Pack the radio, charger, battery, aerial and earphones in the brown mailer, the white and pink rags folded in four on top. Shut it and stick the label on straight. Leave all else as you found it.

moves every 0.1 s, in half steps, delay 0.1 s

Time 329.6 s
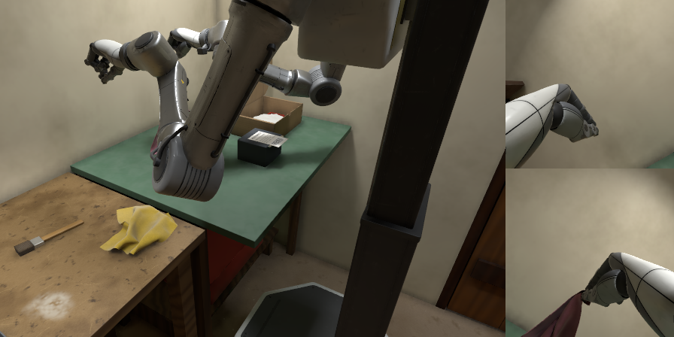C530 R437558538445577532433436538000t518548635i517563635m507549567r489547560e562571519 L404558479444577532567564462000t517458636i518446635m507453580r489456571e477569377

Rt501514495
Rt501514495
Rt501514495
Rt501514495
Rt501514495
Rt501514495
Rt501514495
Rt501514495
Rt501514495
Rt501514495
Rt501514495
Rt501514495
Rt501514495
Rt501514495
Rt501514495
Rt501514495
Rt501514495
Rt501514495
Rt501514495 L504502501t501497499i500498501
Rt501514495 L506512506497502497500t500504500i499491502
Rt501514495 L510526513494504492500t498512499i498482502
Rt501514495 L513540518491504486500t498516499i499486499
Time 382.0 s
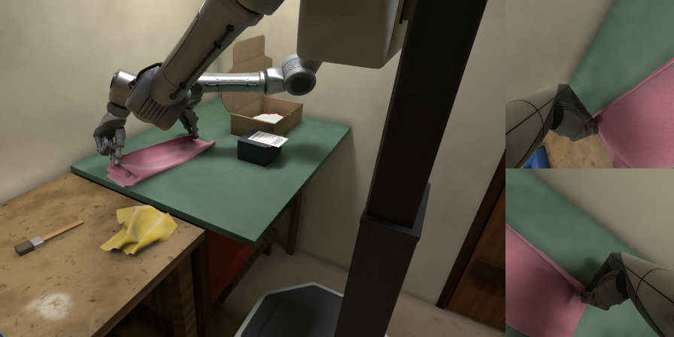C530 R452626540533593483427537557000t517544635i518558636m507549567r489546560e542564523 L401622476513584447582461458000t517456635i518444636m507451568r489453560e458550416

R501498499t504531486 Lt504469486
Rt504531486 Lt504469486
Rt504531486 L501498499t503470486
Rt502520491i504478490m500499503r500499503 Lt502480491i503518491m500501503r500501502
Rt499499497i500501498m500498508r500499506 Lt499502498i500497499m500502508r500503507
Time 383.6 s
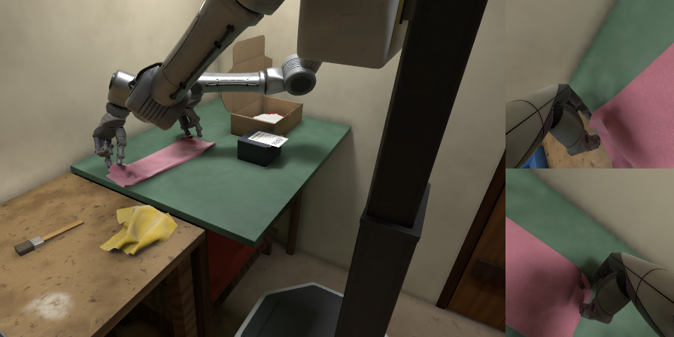C530 R452626540533593483427537557019t514526634i516576635m507547580r489543572e542564523 L401622476513584448582461458019t514474634i516424635m507453580r489457572e458550416

R499486499503500500500 L499482501506502500500
R497478500504500501500 L496474501507502499500
R496472499506498500500 L496468501510502499500
R496466496507498501500 L500464500516502498500
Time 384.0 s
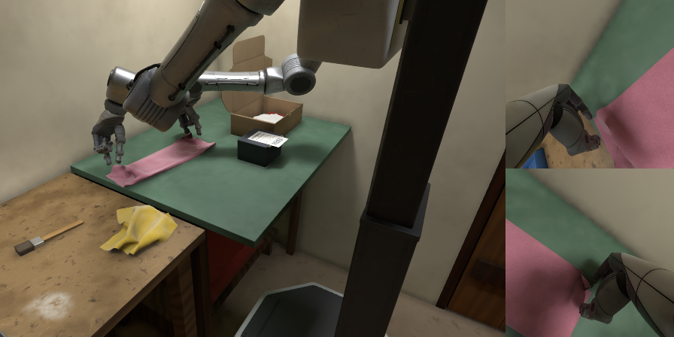C530 R452623540533593484427535558019t514526634i516576635m507547580r489543572e542564523 L401619477513586451581462456019t514474634i516424635m507453580r489457572e457551414

R497462494509500503500 L506464497520502500500
R501460490511500506500 L508468494524502501500
R501462484513498510500 L510470493527502501500e500514443
R503464483514496511500 L513470490528502500500
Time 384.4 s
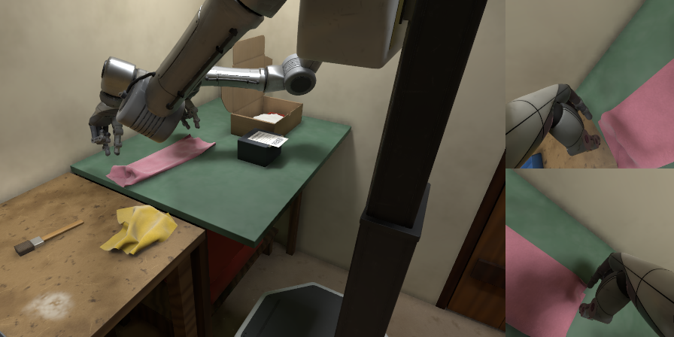C530 R451614539529595492425528560019t514526634i516576635m507547580r489543572e544565523 L401611477512593466581471448019t514474634i516424635m507453580r489457572e456554401

R504464482516498510500 L514472489528502500500
R503466483514498508500 L513474490525502500500
R503472486510498507500 L510478493520502500500
R504480490509498506500 L507484496516500498500
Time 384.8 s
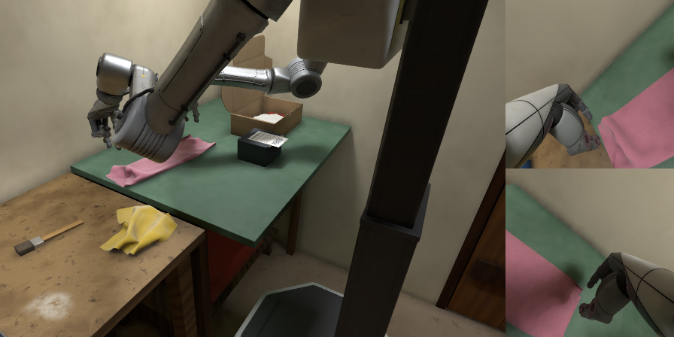C530 R451607536522597503422515561019t514526634i516576635m507547580r489543572e547567522 L404605476511598485580482442019t514474634i516424635m507453580r489457572e459558390

R504486493507500504500 L507488496511500500500
R501492496 L506492497
hold
hold
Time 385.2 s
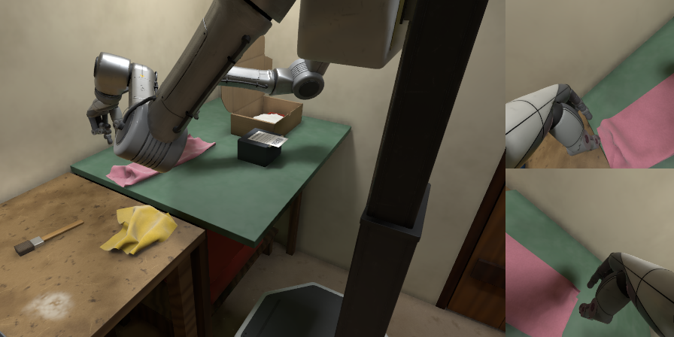C530 R451605534519598507422511561019t514526634i516576635m507547580r489543572e548567521 L405604476511599491580486441019t514474634i516424635m507453580r489457572e460559387

hold
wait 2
L503498500
L504498501
hold
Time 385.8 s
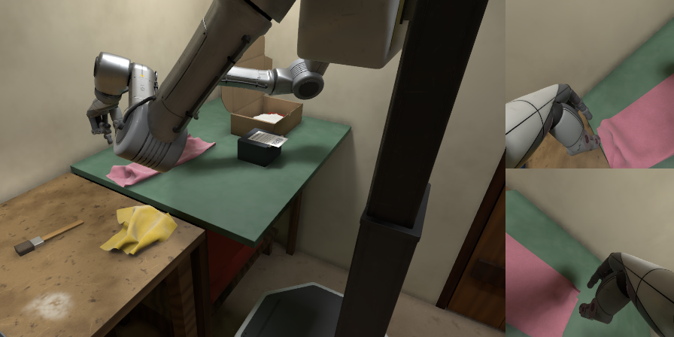C530 R451605534520598507422511561019t514526634i516576635m507547580r489543572e548567521 L405604476511599491580486441019t514474634i516424635m507453580r489457572e460559387

hold
hold
R511494494500498503500e506498508 L504498496503506500500
R520488489 L507500493503510500500
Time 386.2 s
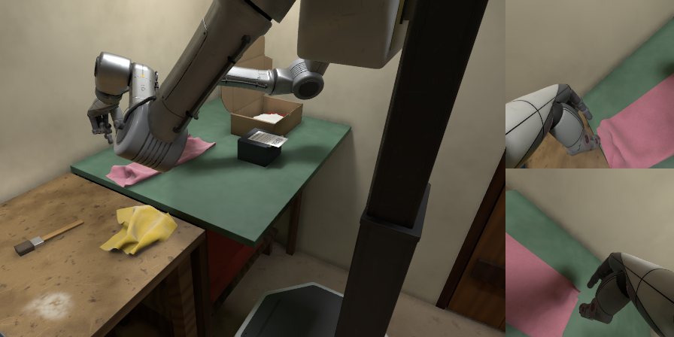C530 R451605534519598507421511561019t514526634i516576635m507547580r489543572e549567522 L405604476511599492578486440019t514474634i516424635m507453580r489457572e460559386

R531484480501498504500 L510502490501516501500
R541480473501496507500 L513502487501522501500
R549476467503496508500 L517502483503526500500
R555472464503496508500 L518504481506530500500
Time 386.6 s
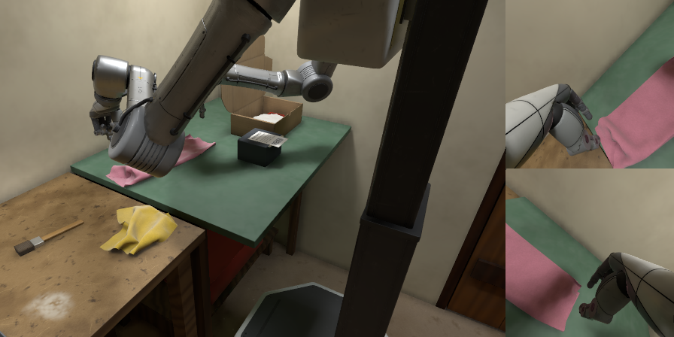C530 R458601530515599509420507559019t514526634i516576635m507547580r489543572e555569521 L407604474509599491570488430019t514474634i516424635m507453580r489457572e460559383

R558472464503496508500 L517504480504532501500
R559476468503496508500 L515504481504532501500
R563482478500496508500e566506501 L515504481506532500500
R568486488496494510500e576502508 L515504481504530499500
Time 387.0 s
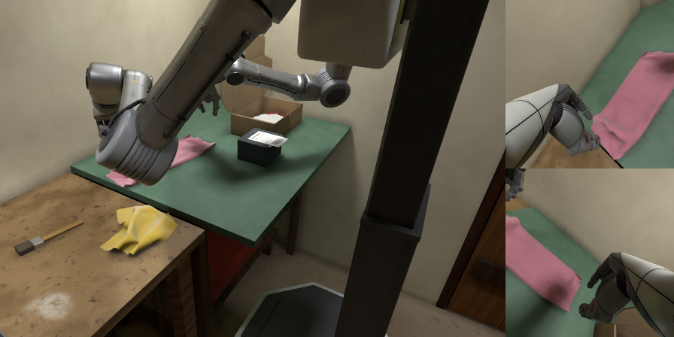C530 R472595522506599511417499556019t514526634i516576635m507547580r489543572e572573519 L410606469506600493548491413019t514474634i516424635m507453580r489457572e458556372

R572490498493494510500e585500508 L517504483503530500500
R574494505493496510500e589494506 L518504481504532501500
R572496509493496510500 L517504480504532501500
R572498512492496509500 L515504481504532499500
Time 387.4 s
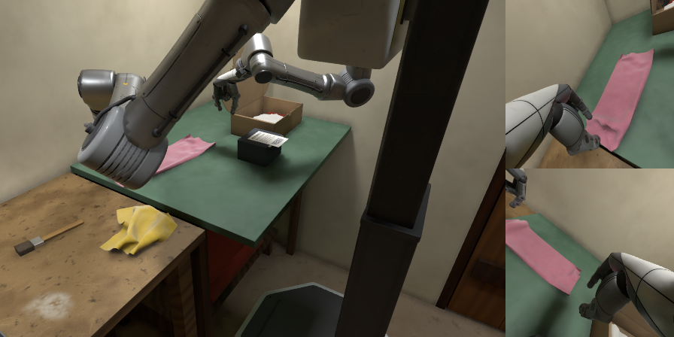C530 R487594523497600506415494553019t514526634i516576635m507547580r489543572e593571520 L414607466503600494527494404019t514474634i516424635m507453580r489457572e455553365

R569502521494498506500 L515504481504532499500
R564504529499498504500 L515504481504530501500
R560506536 L515504481504530501500
R555508541499500501500e568464522 L518504481503532500500
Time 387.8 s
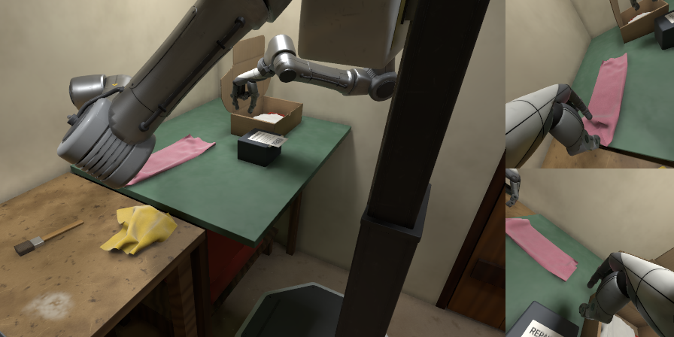C530 R499594527494600504415493552019t514526634i516576635m507547580r489543572e607567521 L417608462501600497506497400019t514474634i516424635m507453580r489457572e453549361

R554508545 L517504480503532500500
R554508545501500501500 L515502481504530499500
R548508539 L514502483504528499500
R541506532 L513502484503524500500
